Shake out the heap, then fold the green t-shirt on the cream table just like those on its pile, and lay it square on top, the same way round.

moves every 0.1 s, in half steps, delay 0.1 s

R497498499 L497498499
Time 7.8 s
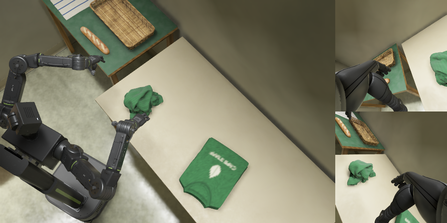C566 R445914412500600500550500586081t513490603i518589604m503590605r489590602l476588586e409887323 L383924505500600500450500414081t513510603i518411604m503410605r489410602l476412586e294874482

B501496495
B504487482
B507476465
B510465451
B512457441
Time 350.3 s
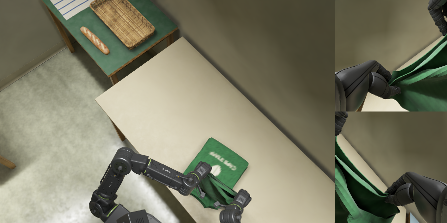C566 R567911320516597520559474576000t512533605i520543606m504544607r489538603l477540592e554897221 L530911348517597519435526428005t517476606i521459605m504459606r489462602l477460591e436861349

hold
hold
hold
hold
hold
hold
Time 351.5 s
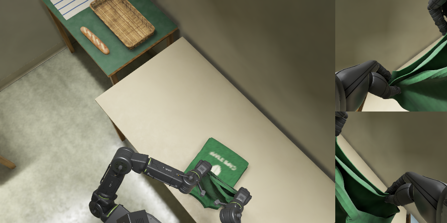C566 R568911323516597521559474576000t512533605i520543606m504544607r489538603l477540592e555895224 L531911352518596520435527428005t517476606i521459605m504459606r489462602l477460591e435863351

R502496545503500498500 L501500543
R503494546503500498500 L504502548503500498500
R503496551 L503502551
R505496554 L504502553e500512516
R504496557503500498500 L505502554501500497500e500514516
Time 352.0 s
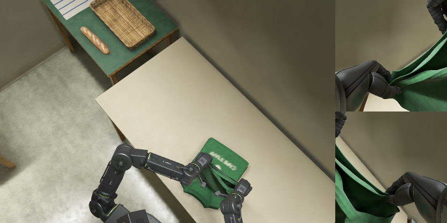C566 R569911334517596522559472576000t512533605i520543606m504544607r489538603l477540592e555891234 L532912363519596522436529429005t517476606i521459605m504459606r489462602l477460591e435866355

R504494557 L504500557503500496500
R506494556503500496500e496480550 L504500557
R506494556503500496500 L504500557
R505496554 L505502554503500496500
R505496554503500498500 L504502553
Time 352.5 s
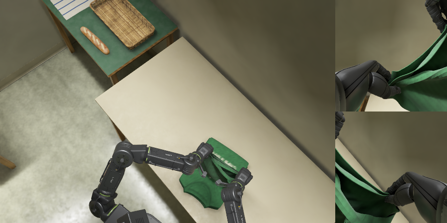C566 R572910347519595523558470575000t512533605i520543606m504544607r489538603l477540592e555887245 L534912375520595522436530429005t517476606i521458605m504459606r489462602l477460591e435869359

R504496553503500498500 L504502553
R503494551505500497500 L503500551503500498500
R502496549 L504500548
R502496545 L504500544
R503496542503500496500 L504500539503502496500e505528520
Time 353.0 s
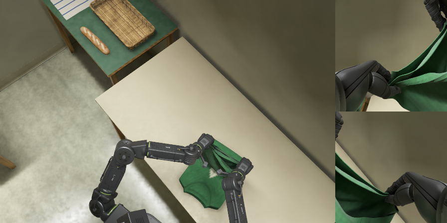C566 R573909359519595525558468575000t512533605i520543606m504544607r489538603l477540592e554886255 L536913387521595524437532429005t517476606i521458605m504459606r489462602l477460591e435873363

R503496535 L501500534e503528521
R500496530503500496500 L499500531503500496500
R499496519
L498498508
hold
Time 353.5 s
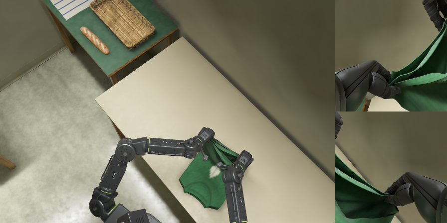C566 R575909366521594526558466575000t512533605i520543606m504544607r489538603l477540592e552886261 L537914394523594525437534430005t517476606i521458605m504459606r489462602l477460591e435877366

hold
hold
hold
hold
hold
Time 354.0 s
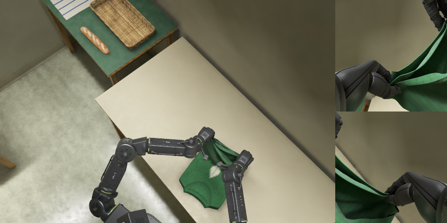C566 R575909366521594527557466574000t512533605i520543606m504544607r489538603l477540592e552886261 L537914394523594525437534430005t517476606i521458605m504459606r489462602l477460591e435877366

hold
hold
hold
hold
hold
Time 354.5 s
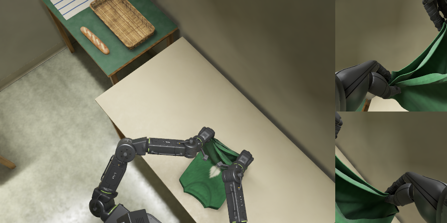C566 R575909366521594527557466574000t512533605i520543606m504544607r489538603l477540592e552886261 L537914394523594525437534430005t517476606i521458605m504459606r489462602l477460591e435877366

hold
hold
hold
hold
hold
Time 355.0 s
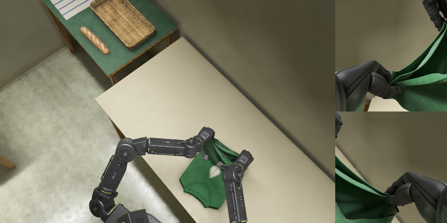C566 R575909366521594527557466574000t512533605i520543606m504544607r489538603l477540592e552886261 L537914394523594525437534430005t517476606i521458605m504459606r489462602l477460591e435877366

hold
hold
Le503510505
Re497494504 L496498497e503532521
Le504554537
Le507570542
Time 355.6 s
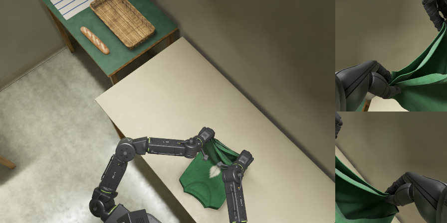C566 R575909366521594527558466574000t512533605i520543606m504544607r489538603l477540592e552885261 L537913393523594525437534430005t517476606i521458605m504459606r489462602l477460591e435881369

Le510578538
Le516582532
Le519582526
R497498499502500499500 L497498502502500499500e516564516
R499498503505500497500 L500500504504500495500e507534508
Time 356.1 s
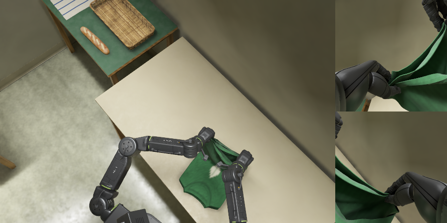C566 R575909366521594527557466574000t512533605i520543606m504544607r489538603l477540592e552885261 L537913394523594525437534430005t517476606i521458605m504459606r489462602l477460591e438897375

R505498509507500496500 L504500507506500494500
R508498514508500493500 L507498512508500493500
R514500522508500493500 L511498519508500493500
R517500527508500493500 L515500523508500493500
R523500533508500493500 L518500529508500493500
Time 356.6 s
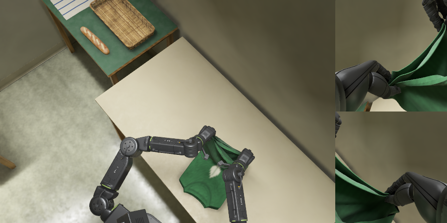C566 R578909370525591532556460572000t512533605i520543606m504544608r489538603l477540592e552886263 L540914397527592530439540432005t517476606i521458605m504459606r489462602l477460591e439899375

R524500535508502493500 L522500531508500493500
R526498538508500493500 L523500533508500493500
R526500538509500495500 L524500535508500493500t499471490
R528500537508500493500 L524500535507502492500
R528500537508500493500e489510543 L523500533507502492500
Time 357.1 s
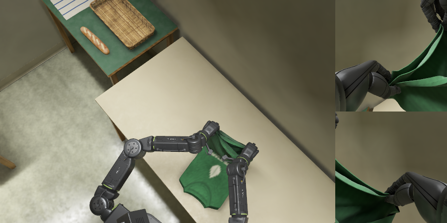C566 R584909379528589537554454570000t512533605i520543606m504544608r489538603l477540592e551889271 L546914405531589534441546434005t517475606i521458606m504459607r489462602l477460591e443902373

R525500536508500493500 L520500532507500492500
R524500535508500493500 L519500530509500492500i495515493
R521500529509502492500 L517500527509500492500
R516502525508500493500 L514502522508500493500m500509495
R512504518508500493500 L512504516508500493500t499473489
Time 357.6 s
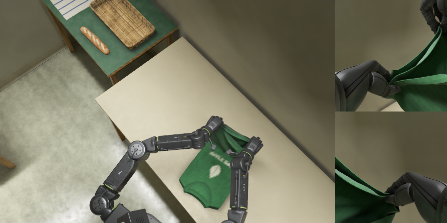C566 R590910386532585541552447567000t512533605i520543606m504544608r489538603l477540592e549892278 L551914412535585539443553437004t516473606i517455606m504459607r489462602l477460591e447904371

R509508516506500494500 L508508514506500494500i499518492
R507514512507500496500 L507514512506500494500
R507520512505500497500 L506522510504500495500
R505526509504500495500 L505526509504500495500
R503526505504500495500 L503528505504500495500
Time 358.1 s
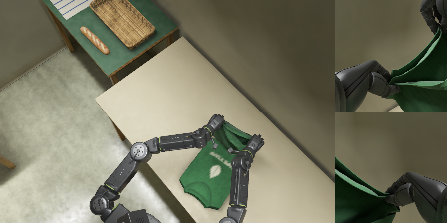C566 R593914390535582545550443565000t512533605i520543606m504544608r489538603l477540592e549895281 L554918415538582542445557439004t516473606i517455606m503459607r489462602l477460591e449907371

R497526499504500495500 L497524499504500495500
R493522492505500497500 L492520493504500495500
R486516483505502497500e510508481 L485516485504500495500
R476514474505500497500e514504472 L478514478504500495500
R471514464504500495500e518504462 L472512470504500495500
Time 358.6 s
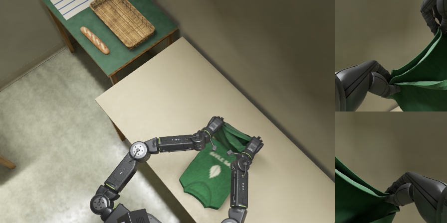C566 R592919388537580548549439563000t511533605i520543606m504544608r489538603l477540592e552897277 L553923414541579545447561441004t516473606i517455606m503459607r489462602l477460591e446911374

R465514458504500495500e521510456 L469514465504500495500
R463516454505500497500e521512456 L468516463
R463518454505500497500e519514457 L469518460503500498500
R464522456e516512459 L467520461503500498500
R464528456503500496500 L467524461504500495500
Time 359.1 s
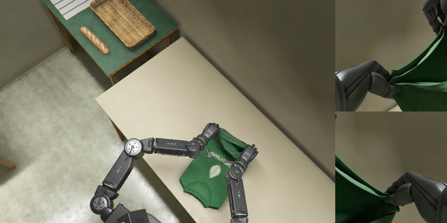C566 R585923379540577551547436560000t511533605i520543606m504544608r489538603l477540592e557900266 L546927406543577548449564443004t516473606i517455606m503459607r489462602l477460591e439913378

R460532453504500495500 L466530460504500495500
R459536452 L465536458e479518512
R458542450503500498500 L463540454503500498500
R459544447503500498500 L462542453505500497500
R458548446505500497500 L459546452504500495500
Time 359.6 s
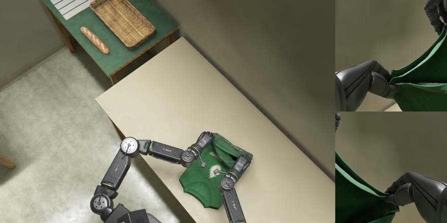C566 R576931368542574553546432558000t511533605i520543606m504544608r489538603l477540592e560905257 L539935397545574550451568445003t516473606i517455606m503459607r489462602l477460591e433918381

R456550447e509526463 L459548452
R457552448503500496500 L460548453503500496500
R458550450503500496500 L463548454505500497500e490524503
R462550453503500496500 L465548458
R467546457503500498500 L469544460503500498500
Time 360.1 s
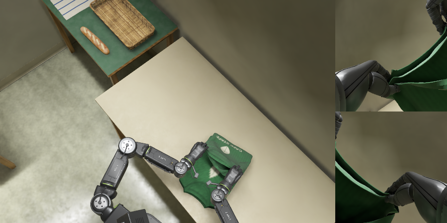C566 R568942357544571556544429556000t511533605i520543606m504544608r489538603l477540592e562912249 L531945387548571552453571448003t516473606i517455606m503459607r489462602l477460591e429924383

R469544460503500498500 L474542457503500496500e486610487
R465550458503500498500 L469548458503500496500e474686462
R460558453503500496500 L461554462503498496500e467698445
R458564450503500496500 L455560465504496495500e463658443
R458564450504500495500 L460560461506498494500e466614448
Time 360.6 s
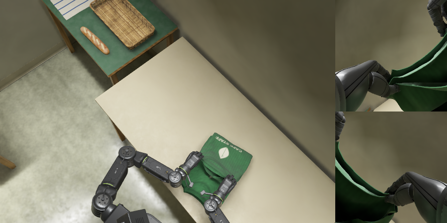C566 R560954348545568557542427554000t511533605i520543606m504544608r489538603l477540592e562919244 L524956377549569553454573449003t516473605i517455606m503459607r489462602l477460591e424955376

R463560454505500497500 L466556460506498494500e469588453
R466552460505498497500 L470550462507500496500e471572457
R473540469e498536488 L475540472505500497500e477554463
R481528478503500496500e497532490 L482526480504500495500e482540471
R489516488503500496500 L489514488
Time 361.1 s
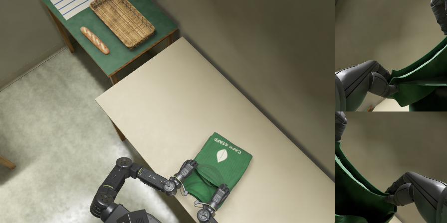C566 R554965340546565560540424551000t511533605i520543606m504544608r489538603l477540592e562927241 L518966370551565556456576452003t516473605i517455606m503459607r489462602l477460591e418970367

hold
R496500497
hold
hold
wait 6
R494506494502500499500 L493504495502500499500e495510491
